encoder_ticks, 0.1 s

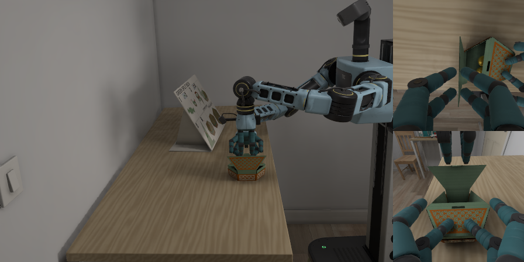R joints 56 -6 -57 55 92 -44 34, 543 235 69, 10 92 -37, 99 -11 0, 93, tips 19 -55 131, 19 54 131, -19 17 131, -19 -15 132. L joints 90 52 -79 73 87 -101 108, 553 350 123, 0 -1 -100, -7 -100 1, 5, tips 19 11 131, 19 -11 131, -19 -11 131, -19 11 131. Torso joints 614. Base. Camera 691 1773 633, 2 -96 -29, -100 0 -6
2685,1979,1402,2674,3099,1544,2435,93,19,-55,131,19,54,131,-19,17,131,-19,-15,132,3077,2634,1149,2882,3039,902,3271,5,19,11,131,19,-11,131,-19,-11,131,-19,11,131,614,0,0,2048

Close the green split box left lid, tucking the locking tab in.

2685,1977,1403,2670,3100,1544,2431,93,19,-55,131,19,54,131,-19,15,131,-19,-13,131,3076,2634,1149,2881,3038,904,3271,3,19,8,131,19,-8,131,-19,-9,131,-19,9,131,614,0,0,2048
